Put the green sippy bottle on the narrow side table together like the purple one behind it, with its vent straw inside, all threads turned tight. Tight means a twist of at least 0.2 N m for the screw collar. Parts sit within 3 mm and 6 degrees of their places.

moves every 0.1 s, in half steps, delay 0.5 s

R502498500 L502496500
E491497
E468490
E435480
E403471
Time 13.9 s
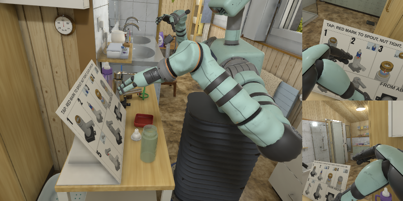C529 R522537515497548412410461481080t513490603i518589604m503590605e569584597 L490565385464561571579480558080t513510603i518411604m503411605e580574335

E379464
E367460
E371461
L503498501 E388466
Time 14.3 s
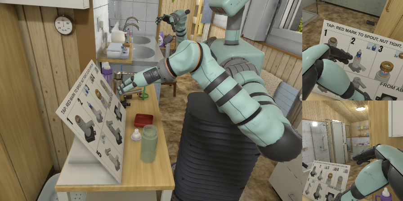C529 R522537515498548412410461481080t513490603i518589604m503590605e569584597 L490565385464561571579480558080t513510603i518411604m503411605e580574335

E418475
hold
hold
hold
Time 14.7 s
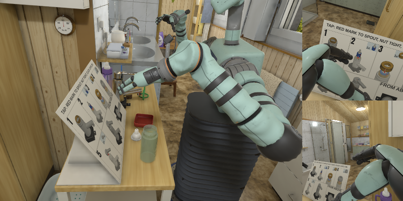C529 R522537515498548412410461481080t513490603i518589604m503590605e569584597 L490565385464561571579480558080t513510603i518411604m503411605e580573335

hold
hold
hold
hold
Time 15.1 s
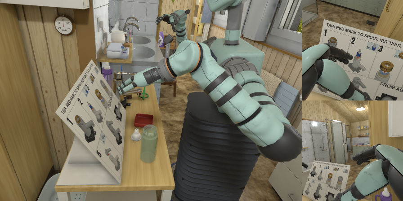C529 R522537515498548412410461481080t513490603i518589604m503590605e569584597 L490565385464561571579480558080t513510603i518411604m503411605e580574335

B500501501
B498507504
B494517509
B491528515
B488538520
B485546525
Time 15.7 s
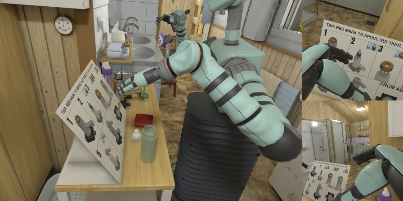C529 R522537515498548412410461481080t513490603i518589604m503590605e569584597 L490565384464561570579480558080t513510603i518411604m503411605e580574335

B482553529
B481557531
B480560532
B479560533
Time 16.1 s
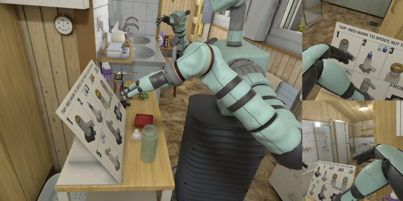C529 R522537500502548412411461477080t513490603i518589604m503590605e565583583 L497565368461561568576480562080t513510603i518411604m503411605e589574322

B479559532
B481557531
B483551528
B486544524
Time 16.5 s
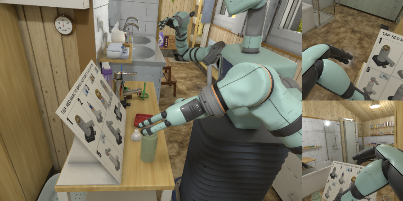C529 R526537465510548413414461468080t513490603i518589604m503590605e561584553 L512565332454561565570480568080t513510603i518411604m503411605e608574295

B489536519
L500494510 B492526514
B495515509
hold
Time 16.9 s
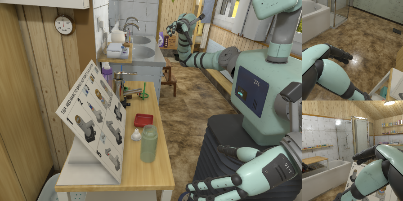C529 R533537431518549415417461460080t513490603i518589604m503590605e559584523 L532565297448561560563480575080t513510603i518411604m503411605e631574271

hold
hold
hold
hold
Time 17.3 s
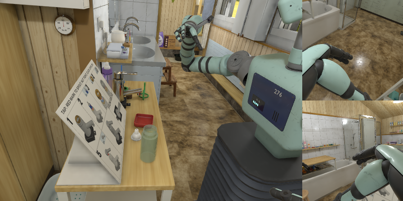C529 R537537415522549415419461456080t513490603i518589604m503590605e559584508 L543565281445561558560480578080t513510603i518411604m503411605e642573260

hold
hold
hold
hold
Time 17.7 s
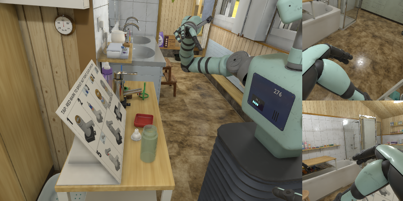C529 R536537417522548415419461457080t513490603i518589604m503590605e559584508 L542565283446561557560480578080t513510603i518411604m503411605e642574260

Rm500498500
Ri498500500m500483498
Ri496500500m500460486
Ri496500500m501452466
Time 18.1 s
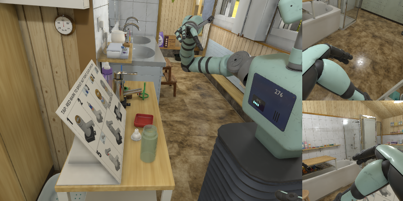C529 R537537416522548415419461457080t513490603i518589604m503590605e559584508 L543565282445561558560480578080t513510603i518411604m503411605e642574260

Ri497500500m502465461
Rm502485471
Rm501497487
hold
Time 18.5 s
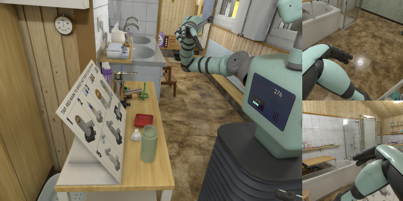C529 R537537416522548415419461457078t513490603i516589604m503571603e559584508 L543565282445561558560480578080t513510603i518411604m503411605e642574260

Rt500501500i500499500 Lt500499500i500501500m500501500
R498498511497500492500t500506501i500494501m500500499 L498496511501502502500t500495501i500505501m500505500
R489500524492500481500t500509499i499489497 L489494524502506506500t500496501i500505501
R476502544485500462500t500512494i499485489 L478490543505514511500t500496501i500503501m500501500
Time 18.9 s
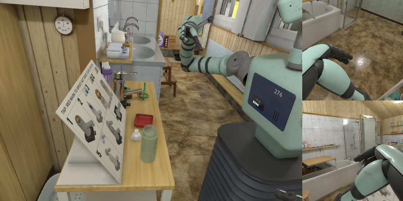C529 R537537416522548415419461457060t513490603i513589604m505537564e559584508 L542565282445561558560480578080t513510603i518411604m503411605e642574260

R468504561477498443500t500513488i500487487 L466488565508520516500t500498500i500501500m500502500
R465504578466494429500t500511488i501490490 L453486585509526521500t500499500
R464504588456490417500t500511492i501490496 L445482600511532524500e436502494
R465502589447486415500t501511496i501490499 L443482604513532527500e427508497
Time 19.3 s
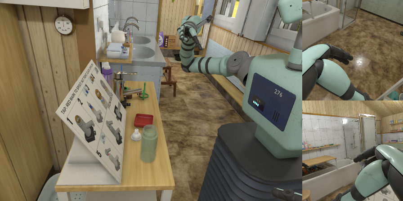C529 R535537418525544414416465458052t513495604i513582605m505537562e560585508 L541565285445559559562481576079t513507604i518415605m503414605e641573260

R468496587441482419500t501510499i501489500 L443482604513532527500e417516501
R471488588436478423500t501511499i501495500 L448482596512530526500e408532509
R469484589431476426500t500507500i500497500 L451484586512528523500e407548518
R465480589428476430500t500501499i501495498m500500499 L461486573510522520500
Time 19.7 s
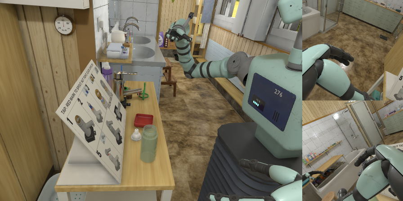C529 R528537434543503410410503458029t513510592i513566592m505537562e566597507 L531562303451548573578486561076t513505604i518416605m503416605e631573258

R460478593425476432500t500495500i500498500m499500500 L472490556508516516500
R456482598423474436500t501500500m500500501 L482490538505512511500
R453486600421470437500t501503500m500500501 L491492523503508508500
R449494597419468438500t500504500 L498496511
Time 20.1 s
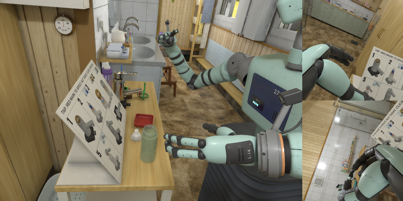C529 R520533455537437431429528436012t514522591i514557592m505537562e570610500 L518558324462533586591497541076t513505604i518416605m503416605e612578260

R445504595417470442500t500504498i501494498m500500499
R440518591416470444500t499499500i500501500
R437532586416466444500t500501500i500501500m500501500
R436546575415466446500t500500501m500500501
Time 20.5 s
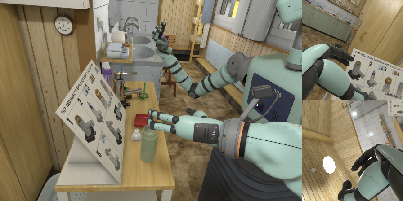C529 R508529478502401484456514411012t515521591i514555592m505536563e571618491 L513557334468526591595504532076t513505604i518416605m503416605e602584263

R440558565415470446500 L501496502
R444570553413472447500
R446582542412472445500
R454594525414476444500
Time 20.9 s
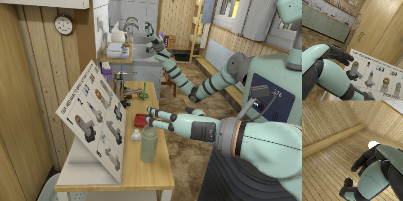C529 R493534500457418537477470407009t514523590i515554591m505537562e573621489 L513557334468526591595505532076t513505604i518416605m503416605e601584264

R463604512415482443500
R476610499417488442500
R488612489422492438500
R505612478428496437500
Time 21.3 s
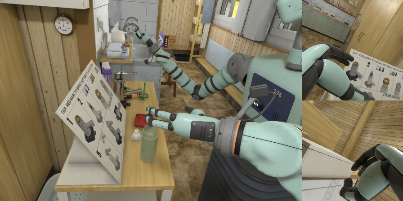C529 R478552514422477559473427437009t514524591i515555591m505536563e579618497 L513557334468526591595505532076t513505604i518416605m503416605e601584264

R520610473433502436500
R534602471443508437500
R543592470453510438500
R549576473463510443500
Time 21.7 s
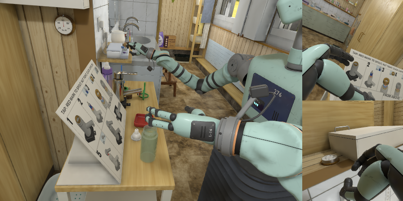C529 R472579514423547543442420483009t514524591i515555591m505536563e583613504 L513557334468526591595505532076t513505604i518416605m503416605e601584264

R551560479475512450500
R548546486482512457500
R542532492489510464500
R533522493494508473500
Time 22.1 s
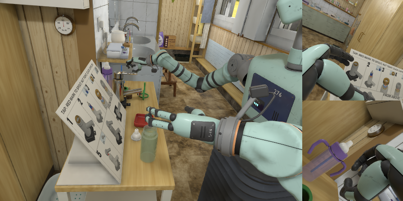C529 R479604507457589514412455516009t514524591i515555592m505536563e582612504 L513557334468526591595505532076t513505604i518416605m503416605e601584264

R526516495495506482500
R515508497497502488500
R509502499498500494500
hold
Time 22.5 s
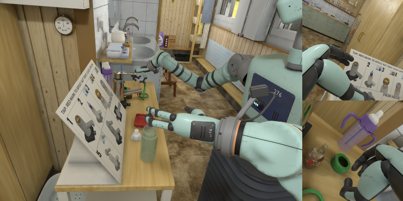C529 R491617503489599502405489528009t514524591i515555591m505536563e582611505 L513557334468526591595505532076t513505604i518416605m503416605e601584264

hold
hold
hold
R502496499
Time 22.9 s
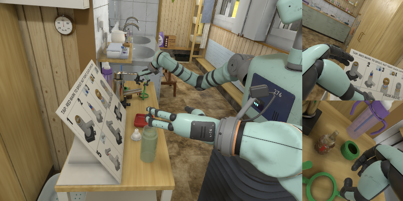C529 R495620502499600500405499531009t514524591i515555591m505536563e582610506 L513557334468526591595505532076t513505604i518416605m503416605e601584264

R502494499 L505496497
hold
L504496500
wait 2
R499508498499500498500
R495520496
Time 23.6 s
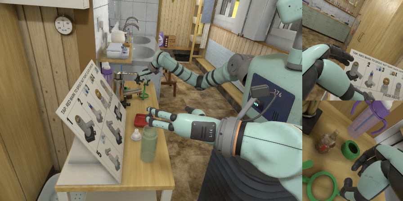C529 R495619502499600500405499531009t514524591i515555591m505536563e582610506 L513557334468526591595505532076t513505604i518416605m503416605e601584263

R490536492
R487550492
R491552494
R496544498t500503500i500497500
R499530498t500505500i500495500
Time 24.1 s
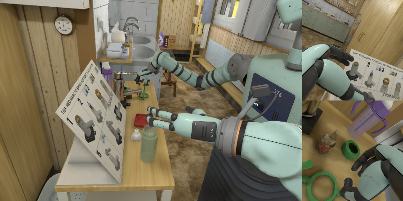C529 R494621502500600500405500531009t514524591i515555591m505536563e581611506 L513556334468526591595505532076t513505604i518416605m503416605e601584263

R502516499
R502506499500500500500i500495500
Ri500496501
R503504501i500496501
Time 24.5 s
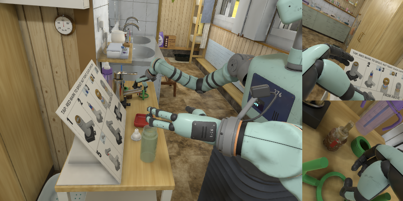C529 R491632501500600500405501531009t514524591i515555592m505536563e582615502 L513556334468526591595505532076t513505604i518416605m503416605e601584263

Rt500502500i500496501
Rt500503500i500496500
Rt500504500i500496500
Rt501500500i500499500
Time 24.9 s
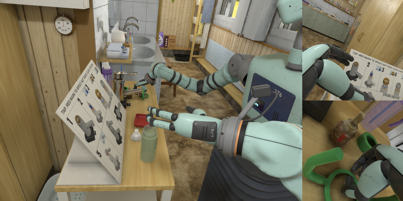C529 R491635500500600500405500531001t514529590i515550591m505536563e583615502 L514556334468526591595505532076t513505604i518416605m503416605e601584263

Rt501502499i501498499m500500499
Rt501504498i501496498m500500497
Rt501505498i501495498
R503502501t501505498m500500497 L502498503
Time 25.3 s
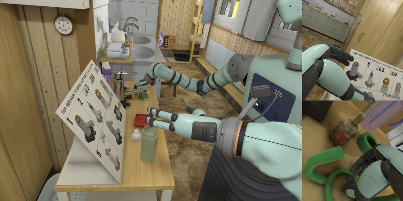C529 R491635500500600500405500531000t514530590i516546591m505536563e583615502 L513556334468526591595505532076t513505604i518416605m503416605e601584263

R503496501m500500497 L497504514500502500500
R503488501 L492510529499504498500
R506470498497500499500 L485520550498506497500
R513454494493502500500t501506498i501495498m500500497 L482532571496506498500
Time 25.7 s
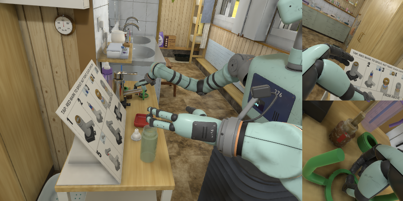C529 R491635500500600500405500531000t515531590i516545590m505536561e583616502 L513556334468526591595505532076t513505604i518416605m503416605e601584263

R526440485484502501500 L477542589496508498500
R539430475473504503500 L473546601495510496500e427544564
R552432459462506503500i500494497m500500498 L473546601495510496500
R558436443453508502500 L476542596495510496500
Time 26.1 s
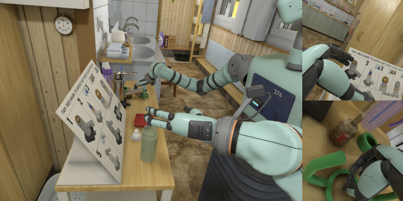C529 R491634500500600499405501531000t515531590i516545591m505537558e583615502 L512559338470527592595504530076t513505604i518416605m503416605e596586266

R555442426448508498500e519494514 L482536583495508496500
R546448416446510494500t501506497m500501499e511494510 L484528567496506498500
R535454406444510491500e502494506 L489520550499504498500
R523460399445510488500e493496500 L496510531499502498500
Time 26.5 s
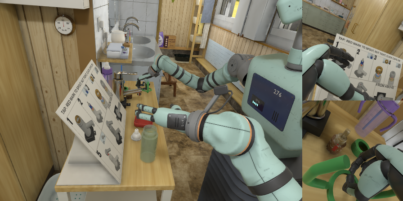C529 R498621495498599484406504533000t515532590i517545592m505537555e586612506 L505569359477531592597502523076t513505604i518416605m503416605e581595279

R513466394448508486500e480502491 L500504514
R505470390450508485500e471510481 L500500504500502500500
R498474390450506485500e463518472 L502500499
R491476387450504482500e456524462
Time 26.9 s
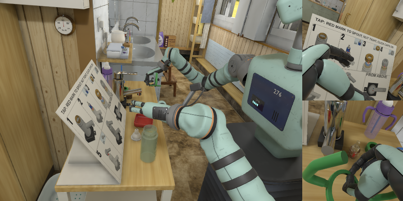C529 R508609478497585448409519536000t514532590i516544591m505537553e589611508 L501577376484534593599500517076t513505604i518416605m503416605e572599290

R485478388452504481500e452528448
R480480389453502483500e453534435
R478482388452498481500e453536423
R473480389452498481500e456536414
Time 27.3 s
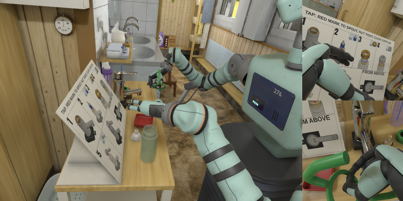C529 R511602453500560420414541531000t514532590i516544592m505538553e584613505 L500578380485534593599500516076t513505604i518416605m503416605e571599292

R470480391453496483500e462534405
R469480394453494483500e468532399
R469480401455494486500e474526400
R471482411461494487500e481518408
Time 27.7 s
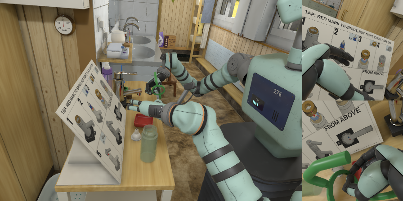C529 R507597428505527404422562513000t514532590i516544592m505538553e573619491 L500579380485534593599500516076t513505604i518416605m503416605e571599292

R477484427467496490500
R481486445474498493500
R490490466482498495500
R495494482491498497500
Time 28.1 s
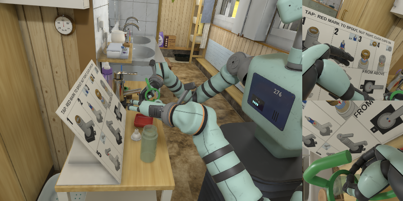C529 R500592405511491401432572486000t514532590i516544592m505538553e566625471 L500579380485534593599500516076t513505604i518416605m503416605e571599292

R497496492
R501496497498502501500
hold
R503498501500500500500
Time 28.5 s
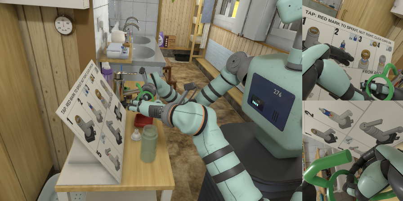C529 R495588391513468406438572467000t514532590i516545592m505538553e564627458 L500579379485534593599500516076t513505604i518416605m503416605e571599292

hold
R502496499
L502498503
L502498511496500505500
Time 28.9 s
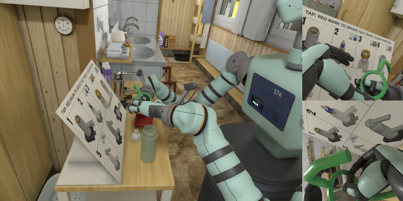C529 R494588389513465407439571465000t514532590i516545592m505538553e564627456 L500579379485534593599500516076t513505604i518416605m503416605e571599292

L501502521491500508500t500497500i500503500m500503500
L501508535488500510500t500495501i500503501m500501500
L498510544489500512500t500498500i500502500m500502500
L497512543493500507500
L497510533498500504500t500499500i500501500m500503500
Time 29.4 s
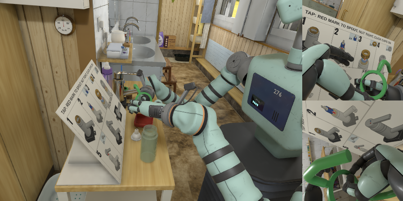C529 R494588389513466407439571465000t514532590i516545592m505538553e564627456 L500579380485534593599500516076t513505604i518416605m503416605e570599292

L499506520t500495500i500504500m500505500
L501502509i500505500m500505500
Lm500505500
L503498501t500496500i500504500m500505500
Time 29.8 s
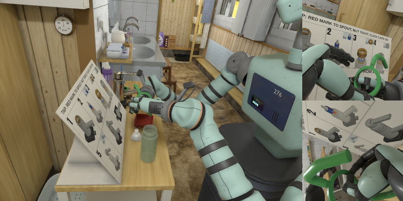C529 R494588389513466407439571465000t514532590i516545592m505538553e564627456 L499581388482541590598509515071t513502605i518419606m503418605e567601299

Lt500496500i500505500m500505500
Lt500496500m500505500
Lt499501500i500504500m500505500
Lt499498500i500501500m500501500
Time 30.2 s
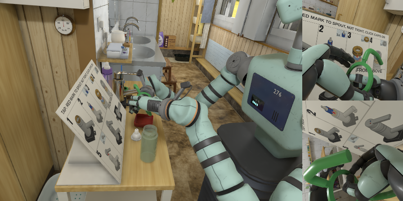C529 R494588389513466407439571465000t514532590i516545592m505538553e564627456 L498583392482541589598510515062t513498605i518423605m504423605e566603302

Lt500493500i500503500m500501500
Lt501491500
Li500503500m500502500
Li500504500m500503500
